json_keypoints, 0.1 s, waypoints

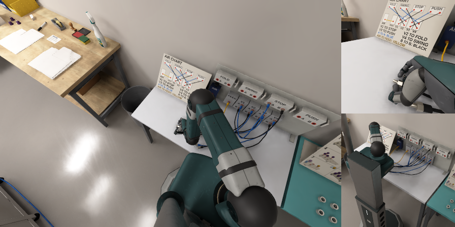R 354 359 854, -10 51 -85, 98 20 0, 13, tips 17 27 106, 18 66 108, 6 43 74. Base. Camera -6 205 1846, 38 22 -90, 50 -86 0
{"arm": {"points": [366.8, 298.1, 956.1, 338.2, 356.1, 853.6, 370.3, 362.8, 853.7], "thumb": [16.9, 27.1, 106.2], "index": [17.7, 66.5, 108.0], "middle": [6.4, 43.3, 74.2]}, "base": [0.0, 0.0, 0.000]}

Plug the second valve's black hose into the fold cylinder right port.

{"arm": {"points": [368.6, 277.4, 955.1, 344.6, 336.3, 852.5, 369.7, 341.0, 852.5], "thumb": [17.9, 32.1, 106.2], "index": [17.7, 61.5, 108.0], "middle": [6.4, 43.3, 73.6]}, "base": [-0.1, 0.0, 0.000]}
